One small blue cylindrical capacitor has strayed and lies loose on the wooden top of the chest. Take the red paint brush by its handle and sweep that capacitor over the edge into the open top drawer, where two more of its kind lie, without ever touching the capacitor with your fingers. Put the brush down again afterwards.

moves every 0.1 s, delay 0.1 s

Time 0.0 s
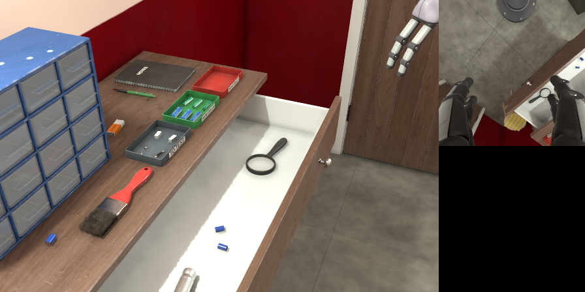C535 R607610484500600500407500464126t518426647i518574647m482574647r482426647e613548460

hold
R496500501t500506500i500494500m500494500r500506500
R490500502501502500500t500512500i500489500m500489500r500511500
R480500504502504501500t500511500i500489500m500489500r500511500
R468500507504505501500t500509499i500490499m500490499r500510499
R456500508505507502500t500506500i500489500m500489500r500511500
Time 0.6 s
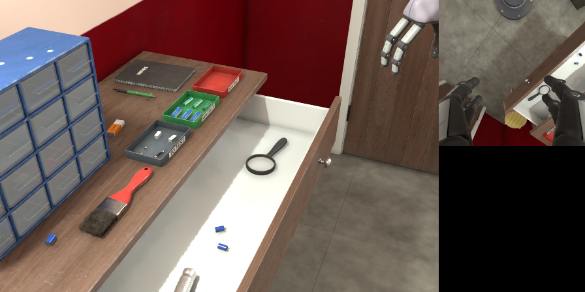C535 R598610486499600503405500469105t518439647i518560647m482560647r482440647e606548460

R446499508506509503500t500505500i500489500m500489500r500511500
R441499506506510504500t500505500i500488500m500488500r500512500
R439498504505510505500t500507500i500489500m500489500r500511500
R438498501505509506500t500508500i500489500m500489500r500511500
R437498499505509506500t500508500i500488500m500488500r500512500
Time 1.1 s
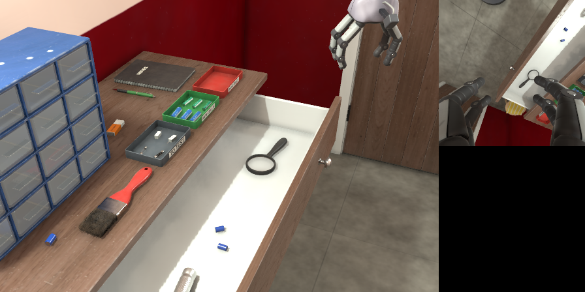C535 R570609489495599513401497484081t518448647i518545647m482545647r482455647e587548459

R438498496504509507500t500509500i500488500m500488500r500512500
R438498494504509507500t500509500i500494500m500494500r500506500
R438497491503509508500t500509500i500495500m500495500r500505500
R438497488503508508500t500511500i500496500m500496500r500504500
R439496486502508508500t500503500i500493499m500493499r500507499
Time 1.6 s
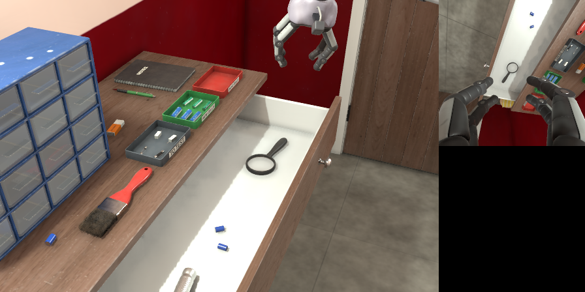C535 R534608485485596522401484501052t518464647i518532647m482532647r482468647e558548451

R440496484502508509500t500511498i500481495m500481495r500519495
R442496482501508509500t500504500i500500499m500500499r500500499
R442496479501507509500t500508499i500494499m500494499r500506499
R442495477500507509500t500499500i500509502m500509502r500491502
R444495475499507509500t500498501
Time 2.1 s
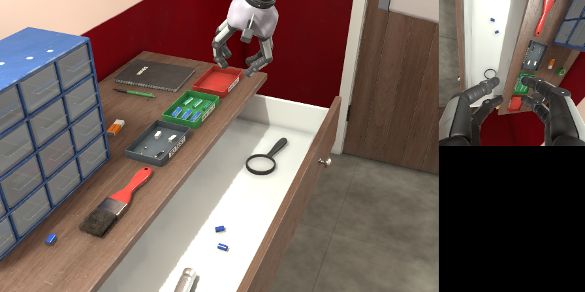C535 R502605475474593527406469515034t518473646i518523645m482523645r482477645e536548441

R445495473499507509500t500497501
R446495472499506509500
R447494470498506510500
R448494468497506510500
R455495470497505508500
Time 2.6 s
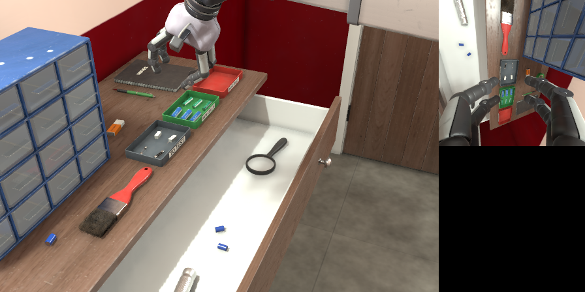C535 R475603460463589528414456527043t518470647i518529646m482529646r482471646e519548430

R461495472498504507500
R472496479498503506500
R483497486498502504500
R491499494
hold
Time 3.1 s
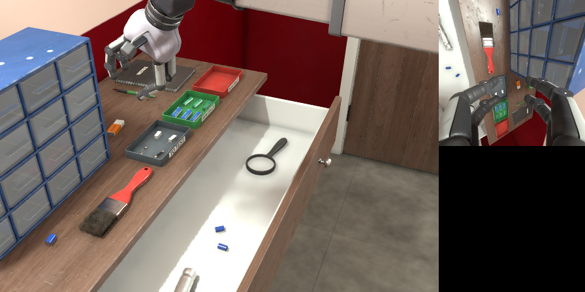C535 R459601449456586527421449534043t518470647i518529646m482529646r482471646e507548419

R500500500
hold
hold
R500501500
R500505500e500505499
R500511500e500511499
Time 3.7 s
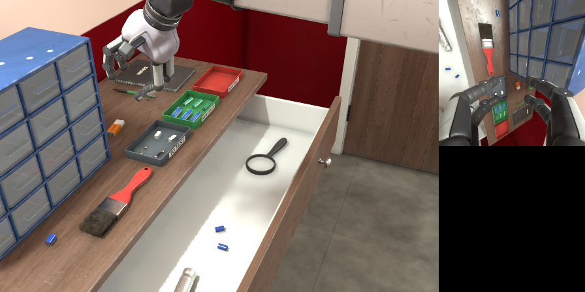C535 R459601449456586527421449534043t518470647i518529646m482529646r482471646e507549419

R500516500e500516499
R500521500e499519500
R500525500e498522501
R500529500e496523502
R500528500e497522501
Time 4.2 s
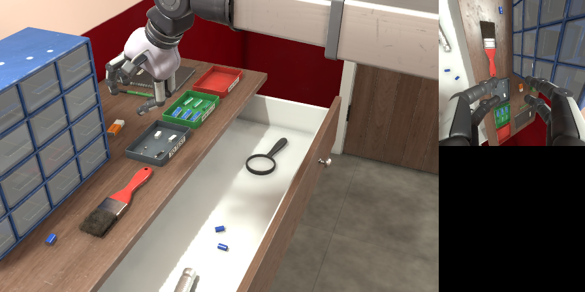C535 R459610449457586527421449534043t518470647i518529646m482529646r482471646e507557419

R500526500e499522500
R500527500e499522500
R500527500e499523500
R499526500e499522500
R500527500e499522500
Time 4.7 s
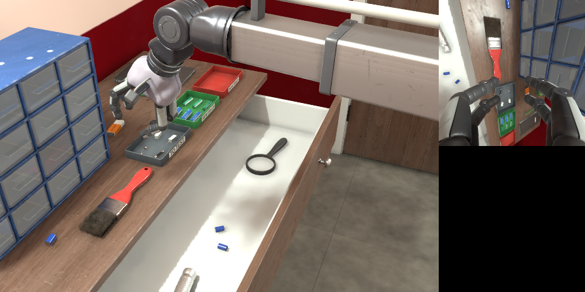C535 R459623449457587526420450534043t518470647i518529646m482529646r482471646e506570419

R500527500e499522500
R500527500e500522500
R500527500e499522500
R500527500e500523500
R500526500e500522500
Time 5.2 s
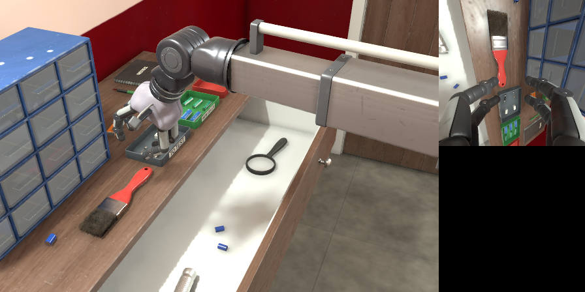C535 R459636449457587526420450534043t518470647i518529646m482529646r482471646e506582419

R500527500e500522500
R500527500e499522500
R500526500e500522500
R500525500e501522499
R500522500e502523498
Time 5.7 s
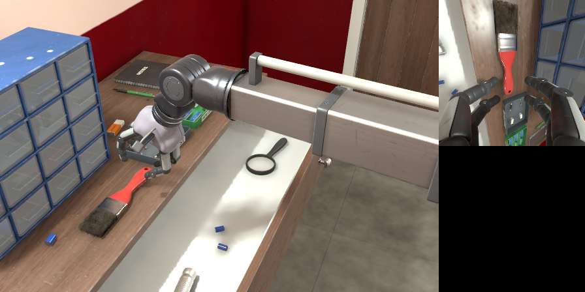C535 R459649449457586526420450534043t518470647i518529646m482529646r482471646e506597419

R500517500e503519498
R500509500e501510499
R500503500e500503500
hold
hold
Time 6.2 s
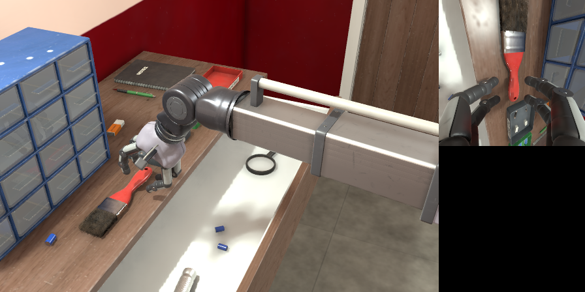C535 R459655449456586527421449534043t518470647i518529646m482529646r482471646e507603419

R498502502499500498500
R495505504498500496500
R490508507496500493500
R487511509494500490500
R485513511492499487500
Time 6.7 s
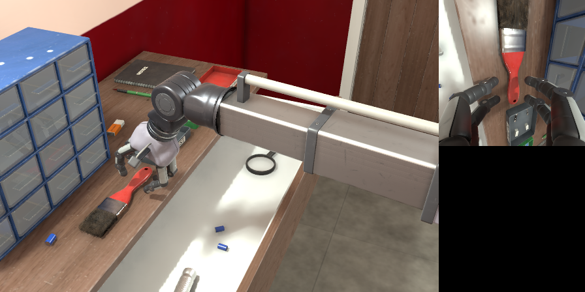C535 R455658451465591522416459536043t518470647i518529646m482529646r482471646e498603424

R487513510491499485500
R489511508490499485500
R492508505490499485500
R495505504491499485500
R497503502493499487500
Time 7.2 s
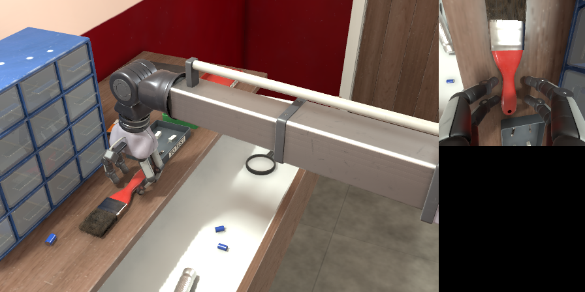C535 R451664454488599507409487539043t518470647i518529646m482529646r482470646e481603435

R498501501495499492500
R499500500497500495500
hold
R500500500499500499500
hold
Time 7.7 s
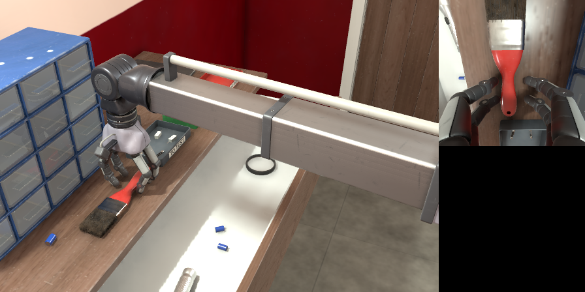C535 R451664454500600500408500539043t518470647i518529646m482529646r482470646e472603441

hold
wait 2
R500501500
R500502500
R500503500
R500504500
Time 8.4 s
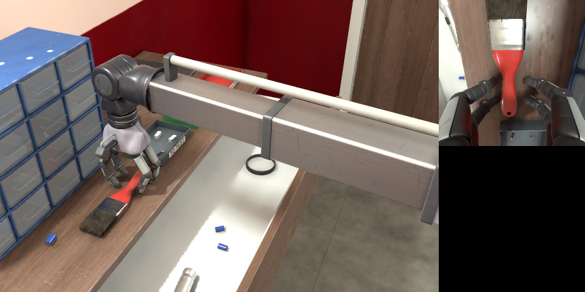C535 R451665454500600500408500538043t518470647i518529646m482529646r482470646e472603441

R500500500
Ri500500501m500500501r500499501
Rt500499500
Rr500499501
hold
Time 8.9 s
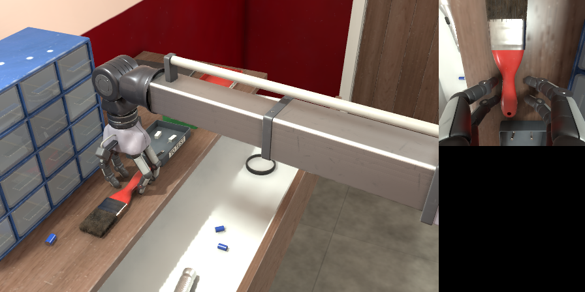C535 R451665454500600500408500538044t518470647i518530647m482530647r482470647e472603441

Rt500501500i500499500m500499500r500501500
Rt500505500i500495500m500495500r500505500
hold
Rt500505500i500495500m500495500r500505500
Rt500505500i500495500m500495500r500505500
Rt500505500i500495500m500495500r500505500
Rt500505500i500495500m500495500r500505500
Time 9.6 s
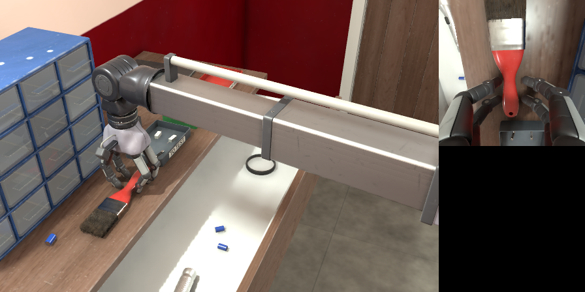C535 R451665454500600500408500538029t518478647i518524647m482523647r482476647e472603441

Rt500505500i500495500m500495500r500505500
Rt500505500i500495500m500495500r500505500
Rt500499500i500495500m500499500r500505500
Rt500498500i500495500r500500499
Ri500495500
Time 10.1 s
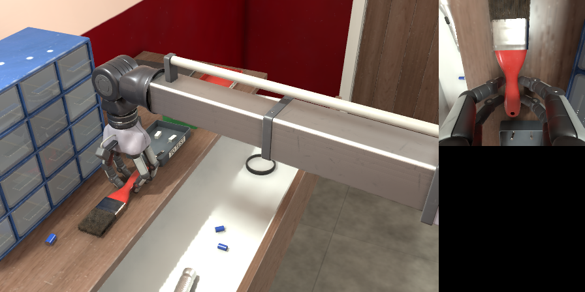C535 R451665454500600500408500538021t518481647i518517647m482522647r482479647e472603441

Rt500508498i500492497m500490497r500510497
Rt500517494i500480491m500478492r500523492
Rt500524489i500470484m500468485r500533485
Ri500470483m500467484r500532485
hold
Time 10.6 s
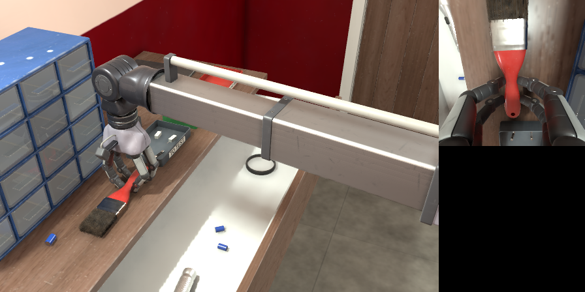C535 R451665454500600500408500538015t518484646i518515646m482520646r482481646e472603441

Rt500517493i500475488m500473488r500526489
Rt500514494i500479490m500476490r500522491
hold
R500497500t500515494e500497500
R500490500e500490500
R500482500e500483500
R500479500e500480500
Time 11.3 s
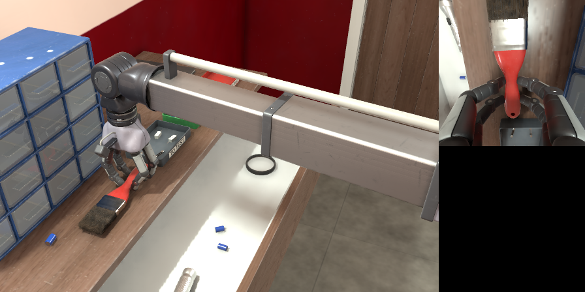C535 R451661454500600500408500538016t518484646i518515646m482520646r482481646e472599441

R500484500t500517493i500476489m500474489r500525490e500484500
R500492500t500519491i500473486m500470486r500529487
R500499500t500521490i500470484m500467484r500531485
hold
Rm500468484
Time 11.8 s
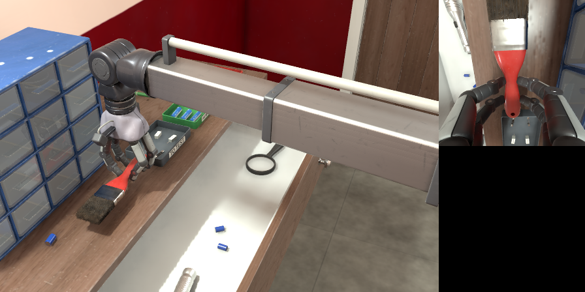C535 R451657454500600500408500538015t518484646i518515646m482520646r482481646e472595441

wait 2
R499500497501501502500
R498499493504501505500
R498498487508502509500
R497496483512502513500
R496491479517502516500
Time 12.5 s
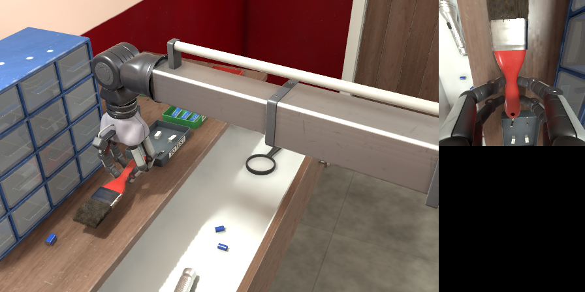C535 R450656452493600506409491540015t518484646i518515646m482520646r482481646e475595435

R496484477521500518500
R496477477524498517500
R496473480524496515500
R496469481525493512500
R496465482527491509500
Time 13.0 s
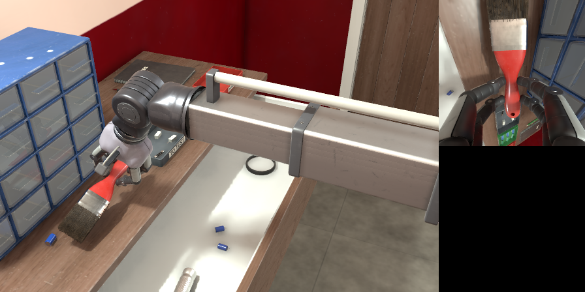C535 R447647442464584541417452527015t518484646i518515646m482520646r482481646e491595406

R495462482528490507500
R494461483527490505500
R492460482527490504500
R491459482528490502500
R491459482528491501500
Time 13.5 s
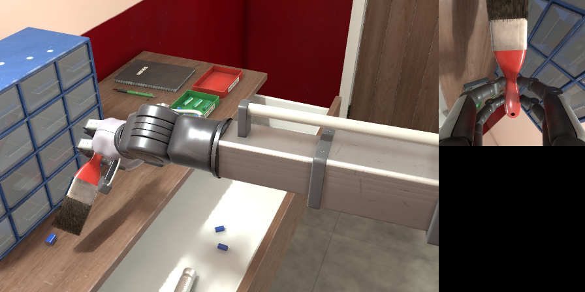C535 R443626433445551567423438484015t518484646i518515646m482520646r482481646e500595383

R490457480528491500500
R489457479529491500500
R488457480529492500500
R488457479528492500500
R487456477529492501500
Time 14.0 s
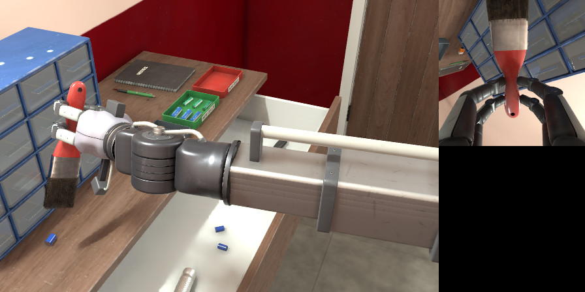C535 R437604422433513573429458443015t518484646i518515646m482520646r482481646e503595371

R487455477529492502500
R486458478528493503500
R488461481524493504500
R490468485520493505500
R493478492513494504500
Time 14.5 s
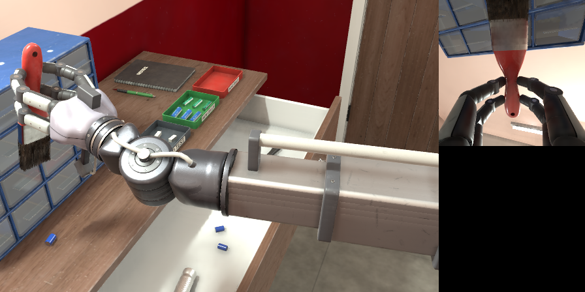C535 R430581409423477560440490420015t518484646i518515646m482520646r482481646e502595366

R496486496508496503500
R498493499504498502500t500518492i500474488m500471487r500529487
Rt500515494i500480491m500477490r500523490
R500499500
hold
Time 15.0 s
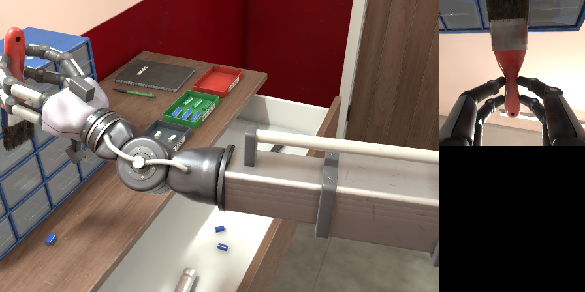C535 R428575406421467552446499416015t518484646i518515646m482520646r482481646e501595369

Rt500515494
hold
R500501501
R500505500e500506501
R500511500e500512501
R500517500e500518500
R500521500e500520500
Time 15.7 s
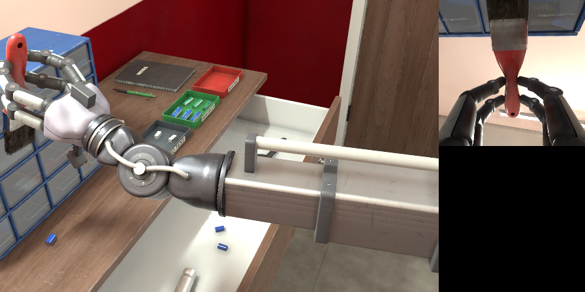C535 R428579406421466552446499416015t518484646i518515646m482520646r482481646e501599369

R500526500t500517492i500476489m500473488r500527488e501522500
R500529500t500519491i500474487m500470486r500529486e501523500
R500527500t500521490i500471485m500468484r500532484e501522500
R500525500e500522500
R500525500e500522500
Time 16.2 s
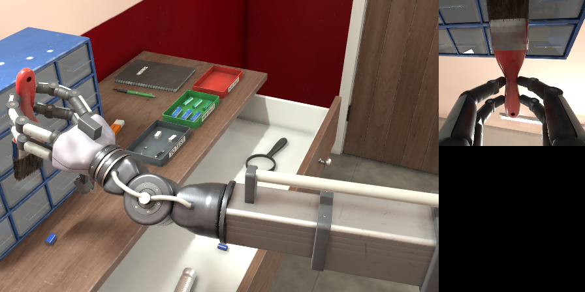C535 R428591406421468552446499416015t518484646i518515646m482520646r482481646e501609368

R500525500e500522500
R500524500e500522500
R500525500e500522500
R500525500e500523500
R500526500e500523500
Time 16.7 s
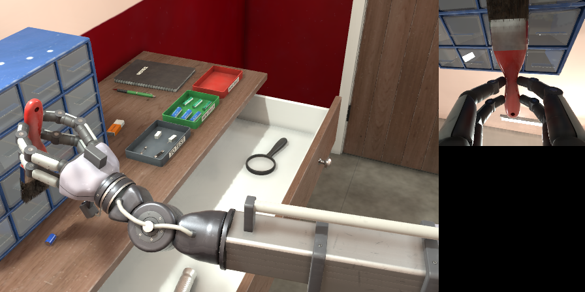C535 R428603406421468552446499416015t518484646i518515646m482520646r482481646e501622368

R500526500e500522500
R500525500e500522500
R500524500e500522500
R500524500e500522500
R500523500e500522500
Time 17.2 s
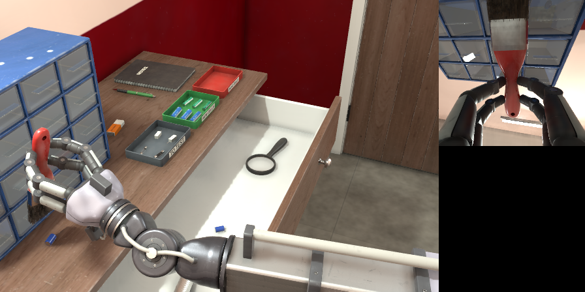C535 R428616406421468552446499416015t518484646i518515646m482520646r482481646e501634368

R500521500e499523501
R500516500e499519501
R500509500e500511501
hold
hold
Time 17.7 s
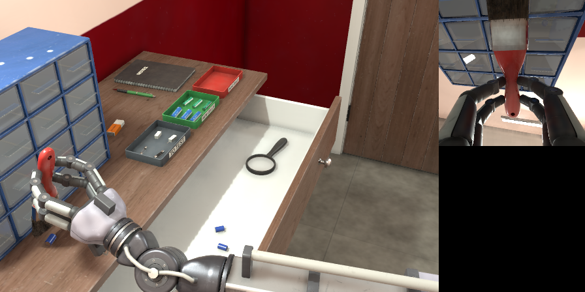C535 R428624406421466552446499416015t518484646i518515646m482520646r482481646e501645369

R498500501
R497501502500500499500
R495503503500500498500
R494505504499500498500
R493507505498500497500
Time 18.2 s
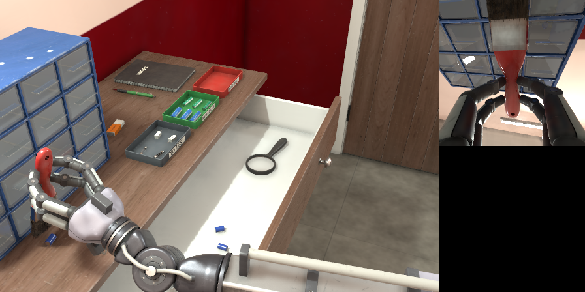C535 R427625407421468552446500416015t518484646i518515646m482520646r482481646e500644369

R494509504497500496500
R497508501
R501505499498500498500
R506503497
R510501494500500499500
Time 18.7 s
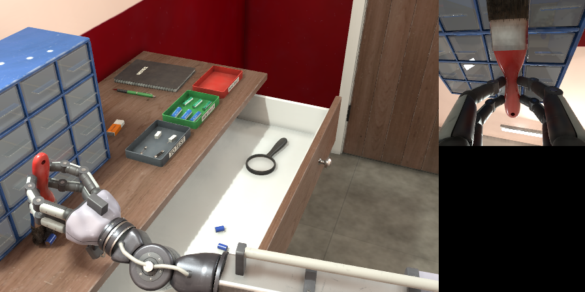C535 R426628408419474553446499416015t518484646i518515646m482520646r482481646e500644369

R513500491
R515500490
R517500488
R519500487
R520500487
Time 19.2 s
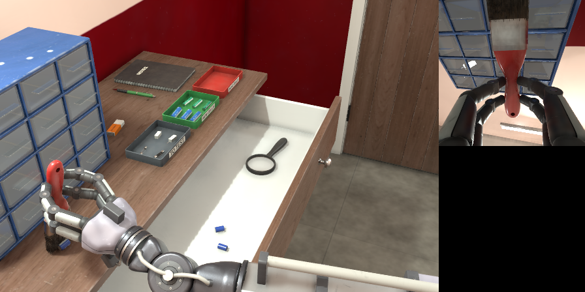C535 R433629403419474553446499416015t518484646i518515646m482520646r482481646e506644366

R521500487
R521500486
R520500486
R520500486
R520499487
